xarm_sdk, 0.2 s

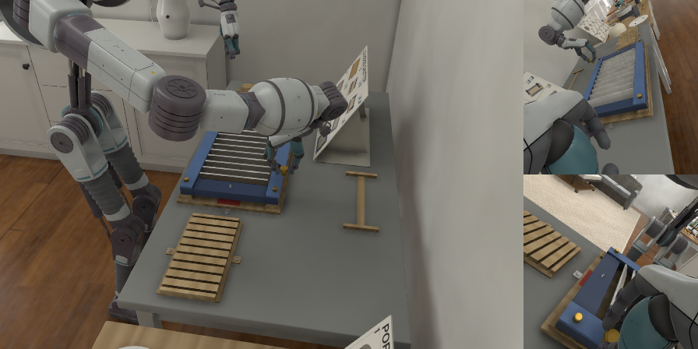R 640 -162 904, 1 0 -100, -100 -2 -1, 17, tips 22 38 153, 30 74 154, 6 76 155. L 345 433 991, 1 0 -100, -46 89 0, 11, tips 24 -36 133, 26 -81 135, 9 -54 92. Base. Camera 767 -1325 1736, -13 80 -59, 99 17 0
right.set_servo_cartesian([639.6, -162.1, 904.0, -179.6, 0.2, -89.0])
right.set_gripper_position(120)
right.move_thumb(22.2, 37.6, 153.0)
right.move_index(29.7, 73.8, 153.8)
right.move_middle(5.8, 75.7, 154.6)
left.set_servo_cartesian([344.8, 432.8, 991.1, -179.8, 0.6, -152.4])
left.set_gripper_position(78)
left.move_thumb(24.0, -36.0, 133.4)
left.move_index(25.9, -80.5, 135.0)
left.move_middle(8.9, -53.9, 92.3)
base.move(0.0, 0.0, 0.0)

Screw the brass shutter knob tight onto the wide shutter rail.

right.set_servo_cartesian([608.6, -172.3, 905.4, -180.2, 0.1, -72.3])
right.set_gripper_position(13)
right.move_thumb(23.3, 53.4, 148.6)
right.move_index(29.2, 65.9, 151.3)
right.move_middle(5.8, 69.1, 152.4)
left.set_servo_cartesian([344.8, 432.4, 991.7, -179.8, 0.6, -152.4])
left.move_thumb(23.9, -35.9, 133.9)
left.move_index(25.9, -81.2, 135.4)
left.move_middle(8.9, -53.9, 92.4)
base.move(-0.1, 0.0, 0.0)
